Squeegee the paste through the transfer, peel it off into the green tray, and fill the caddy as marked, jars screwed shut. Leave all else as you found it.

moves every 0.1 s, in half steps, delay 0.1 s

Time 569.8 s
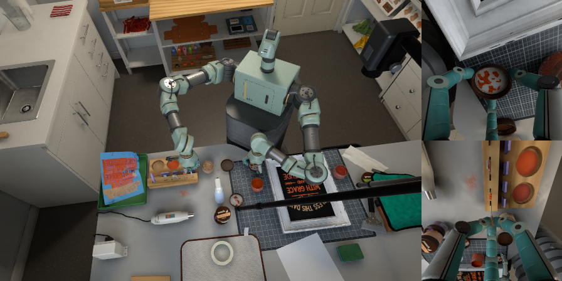C558 R455782388500600500541500591000t500493646i505503646m496502646e436711455 L539816407500600500528500404067t500542644i536478645m465480645e595757366

L500500500
R501502501
R501506501
R501510501
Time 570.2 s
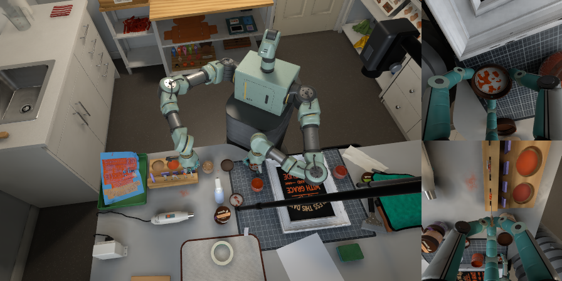C558 R456783388500600500541500591000t500493646i505503646m496502646e436711455 L539816407500600500528500404066t500541644i536478645m465480645e595757366

R500510503
hold
Li480515493
hold
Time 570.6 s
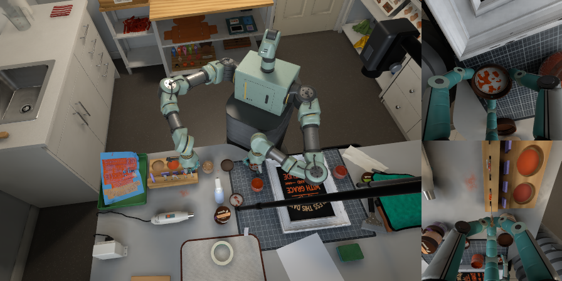C558 R456784388500600500541500591000t500493646i505504646m496502646e436712455 L539816407500600500528500404066t500541644i536478645m465480645e596757366

hold
R500496503
R500490503
R501488501
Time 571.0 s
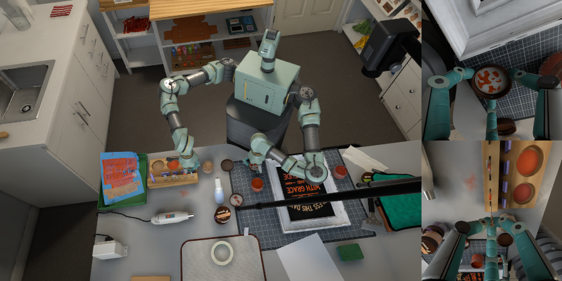C558 R455784388500600500541500591000t500493646i505503646m496502646e436712455 L539816407500600500528500404066t500541644i536479645m465480645e596757366

R501490501
hold
hold
Rt501515491i483486486m518491487
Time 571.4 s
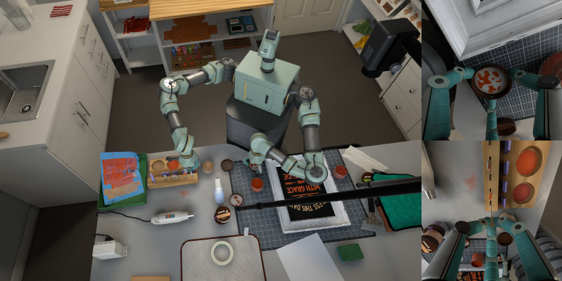C558 R456782388500600500541500591000t500493646i505503646m496502646e436711455 L539816407500600500528500404066t500541644i536479645m465480645e596757366

hold
R500498500
hold
R501498499
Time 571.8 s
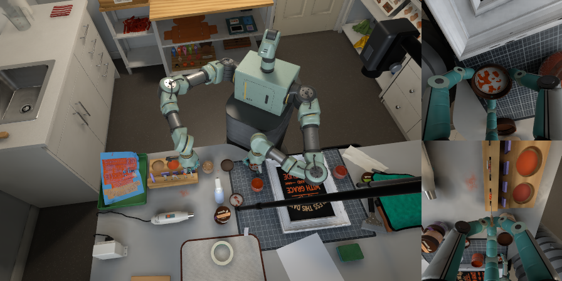C558 R455782388500600500541500591000t500493646i506503646m496503646e436711455 L539816407500600500528500404066t500541644i536479645m465480645e596757366

hold
R501502501
R500506503
R500510503
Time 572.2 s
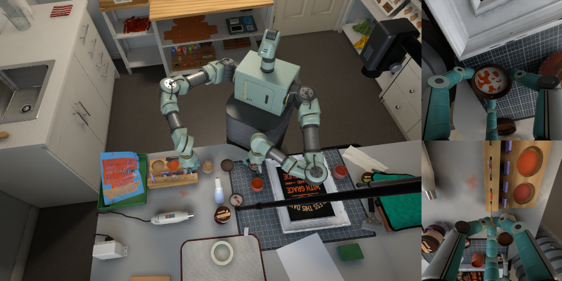C558 R456783388500600500541500591000t500493646i506503646m496503646e436711454 L539816407500600500528500404066t500541644i536479645m465480645e596757366

R500510503 Lt500483496i480516494
R501506501
hold
R501498501
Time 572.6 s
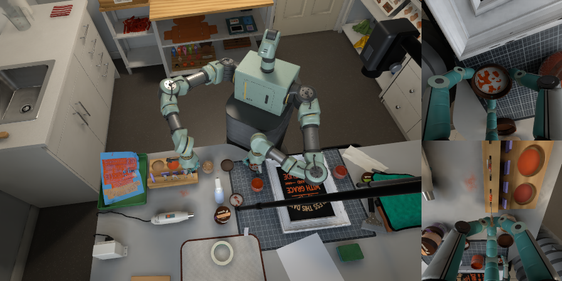C558 R455785388500600500541500591000t500493646i506503646m496503646e436712454 L539816407500600500528500404066t500541644i536479645m465480645e596757366

hold
hold
R501518501 L501472501
R501538501t501512494i486489490m513493492 L501446501
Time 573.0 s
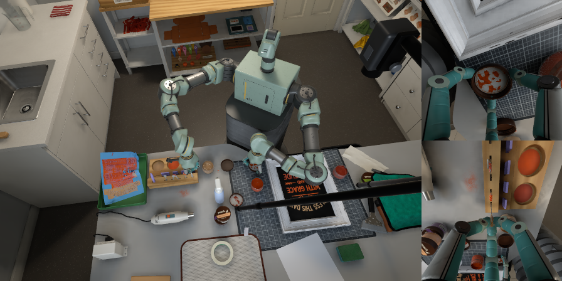C558 R455785388500600500541500591000t500493646i506503646m496503646e436712454 L539816407500600500528500404066t500542644i537479645m465480645e595757366

R500548503t500504498i495496497m505497497 L499424501
R500540503t500499500i501500500m499500500 L497424500501500501500
R500522503t500498500i502501500m498501500 L490426496506502511500
Rt500497499i502501499m498502499 L483430492512506522500
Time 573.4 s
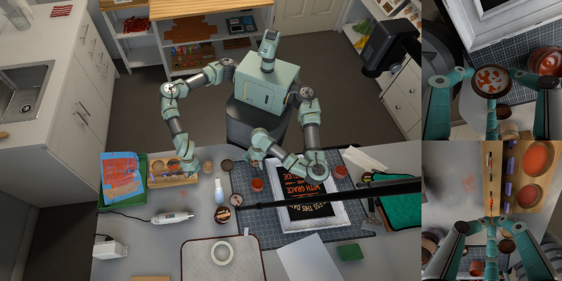C558 R455793388500600500541500591000t500491647i507504647m494503646e435717453 L539804407499600500528501404066t500542644i537480645m466480645e594750365

R503492503t500497499i503502499m497502499 L471434487519510533500
R503478503t500494500i505503500m494504500 L464438483523512543500e575510506
R503456503t500497501m494503501 L459440479525514547500e577520511
R506440503498498496500t500496501i505503501m494503501 L458440478525512550500e577528513
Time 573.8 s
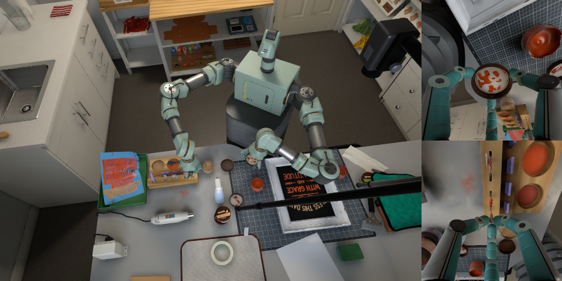C558 R455792388500600500541500591010t500486646i511506646m490506646e435717453 L533793405479597513520517404066t500542644i537480645m466480645e603748364

R515440508491496483500t500489500i511506500m489506500 L457442479524512551500
R522452512482492470500t500481500i517510500m483510500 L457442479524512551500
R529468518473488459500t500476500i521512500m478513500 L455442481522512553500
R533474520469486453500t500474500i523513500m476514500 L454442480521510551500
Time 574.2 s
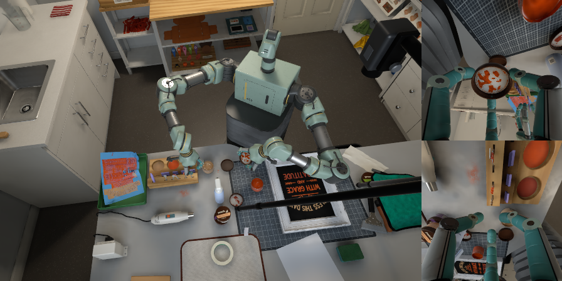C558 R459782388511599493538502592040t500471647i524514646m476513646e433713458 L524782401452583529504536407066t500542644i537480645m466480645e616754367

R536476520467488451500t500480500i519511500m480511500 L454444480519510553500i479515493m518512494
R539476519465488452500t500488500m488507500 L454444480519508553500
R540478518462488452500e458568570 L455444481521508554500
R540478518462488452500e466568564 L455444481519506553500
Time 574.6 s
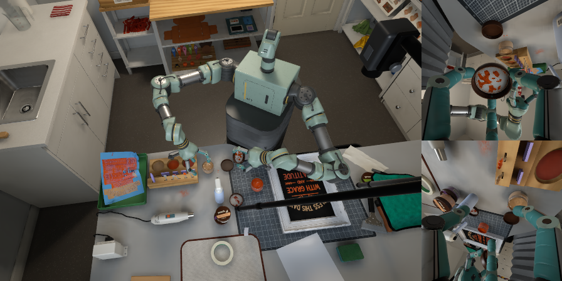C558 R466778391540588476533511594089t500447647i545526647m455526647e423723471 L515771397431559542485545412066t500542644i537480645m465480645e620762370

R539478517462490452500e472574561 L455444481518506554500
R539478517462490455500 L457448482517504553500
R540480518460490455500 L470464489512502538500
R540480518460492455500
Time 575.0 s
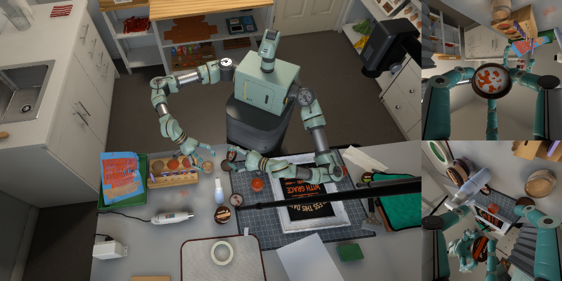C558 R474774393565565461531524592091t500446647i546527647m454527647e417735483 L506761394418528550467547418066t500542644i537480645m465481645e618773374

R542480519460494455500
R543480518460494455500
R543480518458494457500
R543482515457496455500
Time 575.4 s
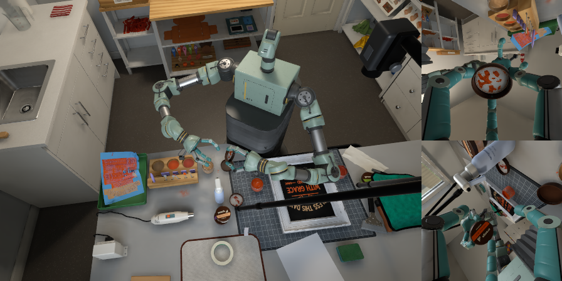C558 R482769396581534452536537586091t500446647i546527647m454527647e416751492 L505759393417524550465546419066t500542644i537480645m465481645e616776375

R543482515457498455500
R546482515457498455500
R546480515458500457500 L501496501
R542482514461500459500
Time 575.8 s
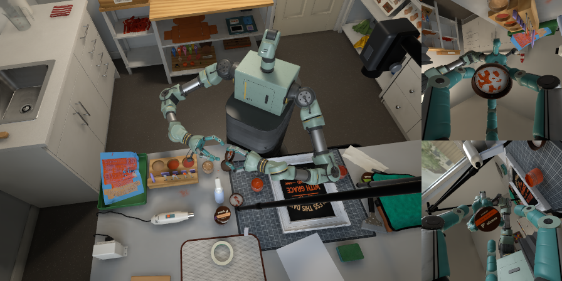C558 R489765398586498449546548575091t500446647i546527647m454527647e421771497 L505760393417524550465547419066t500542644i537480645m465481645e616776375

R529488510473502470500
R516492506
R507494504494500495500
hold
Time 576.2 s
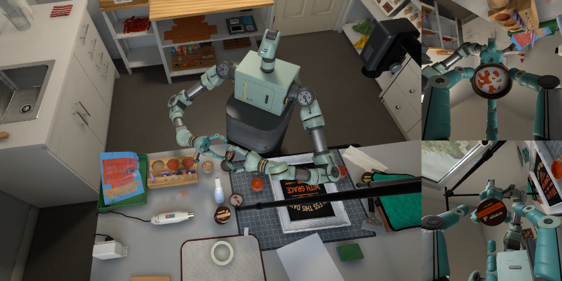C558 R494763400583477450555550567091t500446647i546527647m454527647e429787498 L505759393417524550465547419066t500542644i537480645m465481645e616776375

hold
hold
hold
R526492486
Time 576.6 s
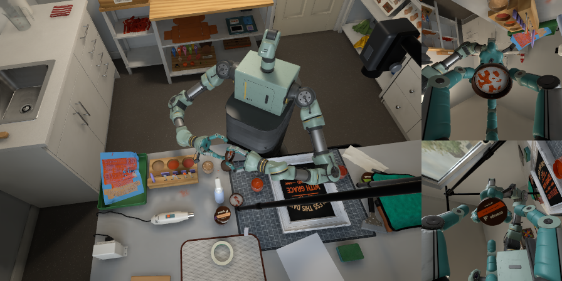C558 R494763400583476450555551567091t500446647i546527647m454527647e430787497 L505759393417524550465547419066t500542644i537480645m465481645e616776375

R547486472
R552484469
R539488478
R521492489
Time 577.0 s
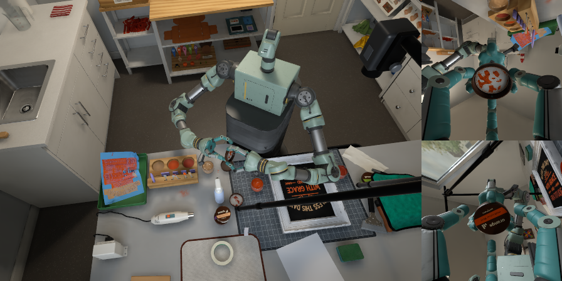C558 R501761396583476450554550567091t500446647i546527647m454527647e431788492 L505759393417524550465547419066t500542644i537480645m465481645e616776375

Lt501483496i479515492m517512494
hold
Rt500504500i496498500m504498500
Rt500512500i489494500m511494500
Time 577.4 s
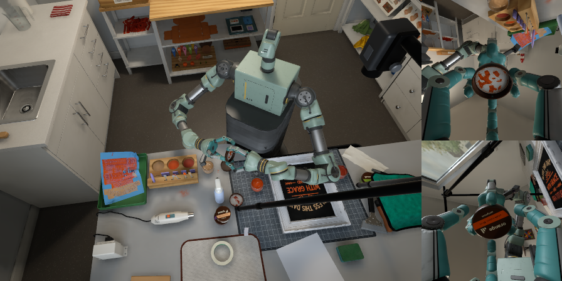C558 R503760395583476450555551567091t500447647i546527647m454527647e432788490 L505759393417524550465547419066t500543645i536480645m465481645e616776375

hold
Rt500512500i490494500m510494500
Rt500503499i497498499m503498499
Rt500512497i484491496m515491496
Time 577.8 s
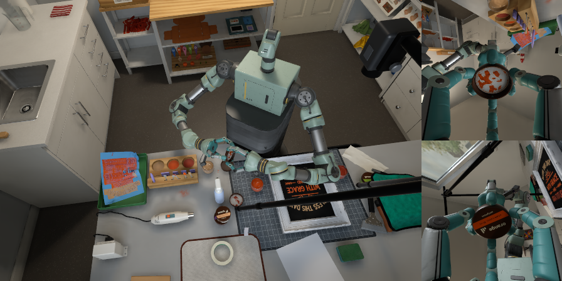C558 R503760394583476450555551567069t500458647i537522647m464521647e432788490 L505759393417524550465547419066t500543645i536480645m465482645e616776375

Rt500522493i471483489m527484489
Rt500528491i466480485m533481486
hold
hold
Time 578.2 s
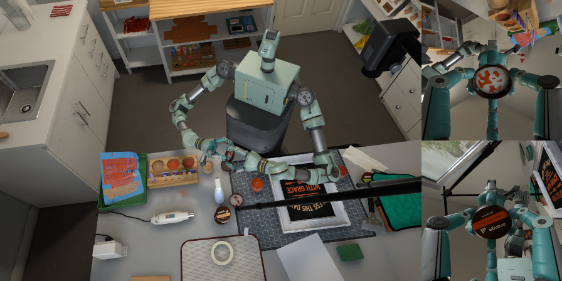C558 R503760394583476450555551567065t500459646i536520646m465520646e432788490 L505759393417524550465547419066t500543645i536480645m464482645e616776375

hold
hold
Li481516493m518509494
hold
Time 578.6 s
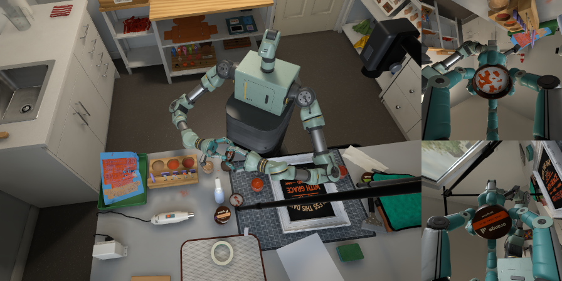C558 R503760394583476450555551567065t500459646i536520646m466520646e432788490 L505759393417524550465547419066t500543645i536480645m464482645e616776375

hold
Lt500491498i490508497m509505498
Lt500501500i499500500m500501500
Lt500501502i501499502m499500502
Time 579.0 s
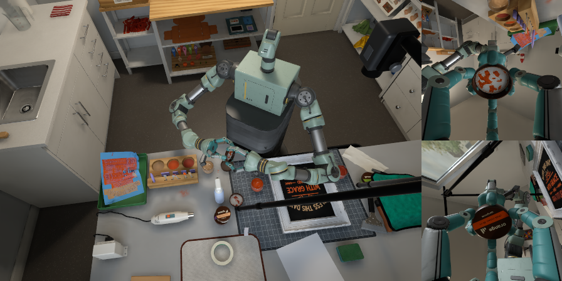C558 R503760394583476450555551567065t500459646i536520646m466520646e432788490 L505759393417524550465547419067t500543645i536480645m464481645e616776375

Lt500502502i502499502m498499502
Lt500503501i503499501m497498501
Lt500506500i505497500m495496500
Lt500505500m495496500
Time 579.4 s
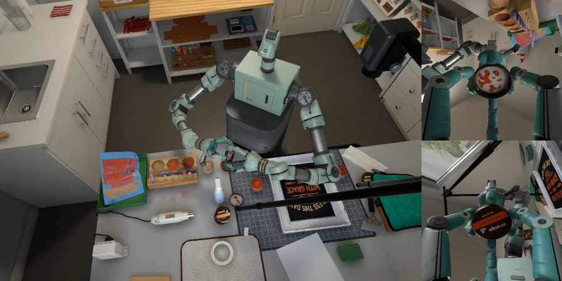C558 R503760395583476450555550567065t500459646i536521646m465520646e432788490 L505759393417524550465547419074t500547647i539478647m461480647e616776375

Lm497496500
Lm498497500
Li501499500
hold
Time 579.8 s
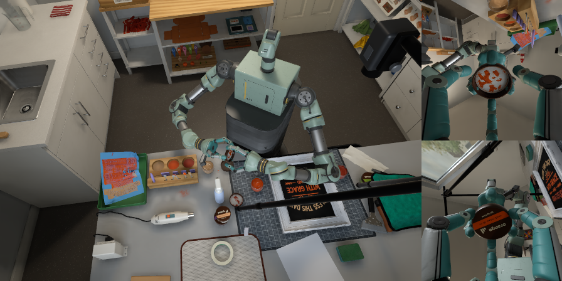C558 R503760395583476450555550567065t500459646i536521646m465520646e432788490 L505759393417524550465547419083t500551647i543476646m457476647e616776375

hold
L513494495
L536488481
R493502507 L562486467497500494500t500502500i502499500m498499500
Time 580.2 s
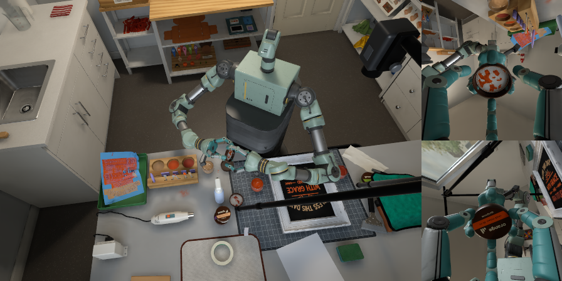C558 R502760395583476450555550567065t500459646i536521646m465520646e432788490 L506759393417524550465547419084t500551647i543475646m457475647e617776375

R481510515 L586488459492500485500
R478516515491504516500 L600494456485500472500i502499500
R490518508478508542500 L612502454478500464500
R508516497463508564500 L618508453474500457500
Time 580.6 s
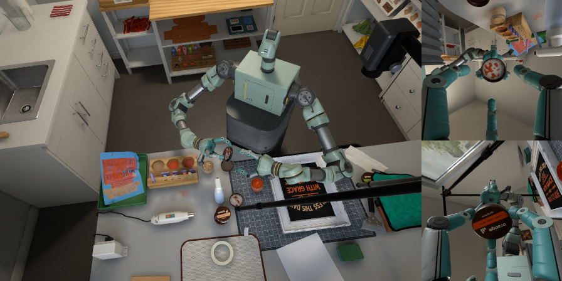C558 R500763396584479450553555565065t500459646i536521646m465520646e431788492 L522758385420536548470545416088t500552647i545474646m455474647e628769375

R522518488457506577500 L622510452472500453500
R530520484456502579500 L622508452472500453500
R532520483456498579500 L622508452472500453500
R532520483456492579500 L621510453472500453500
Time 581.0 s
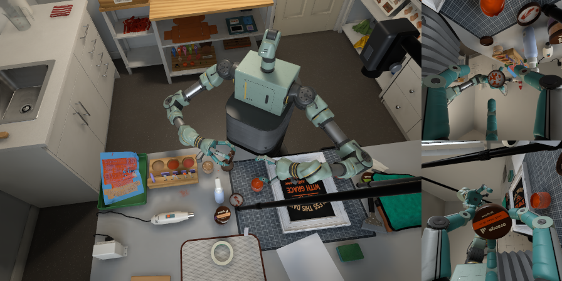C558 R504768394586505449521587544065t500459646i536521646m465520646e426777489 L544761376434564539482537409088t500552647i545474646m455474646e642753377

R532520483457486577500 L621510453474500452500
R533522481458480576500e493414434 L621512453474500452500
R533522481460476577500e501416431 L619512452472500453500
R533520481461470575500e509418427 L596510463477500460500
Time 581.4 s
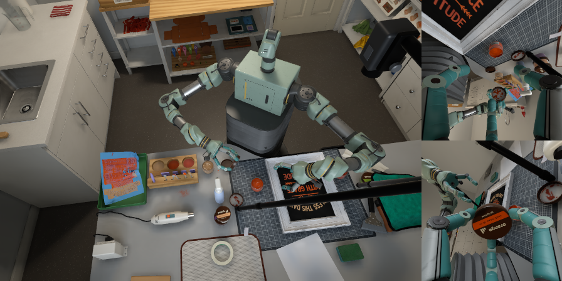C558 R510773390582532452474595518065t500459646i535521646m465520646e423763479 L567764366456586527492526404088t500552647i545474646m455474646e650742380

R533520481462466574500e519422425 L556504480
R533522481465460574500
R532522480468456571500 L501498501
R532522480469452569500 L497498503499500499500
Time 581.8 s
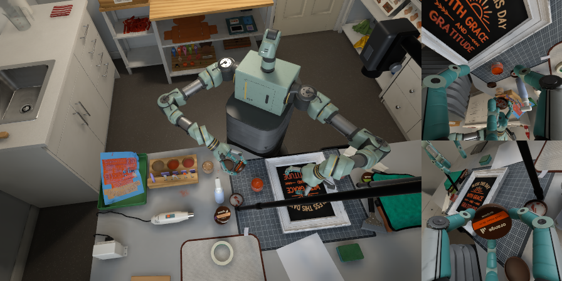C558 R515778387571557458433573486065t500459646i535521646m465520646e426749465 L577766362468593520495519402088t500552647i545474646m455474646e653737383

R533522481473448568500
R535520483476444565500
R535520483480442563500
R535522483483438560500
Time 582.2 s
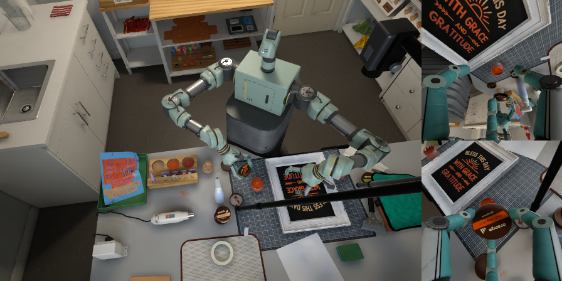C558 R521783383555577468420536452065t500459646i535521646m465520646e435735451 L577766362468593519495519402088t500552647i545474646m455474646e653737383

R536524481487434559500
R536524481491430557500
R534522480496428555500
R533522481500426551500
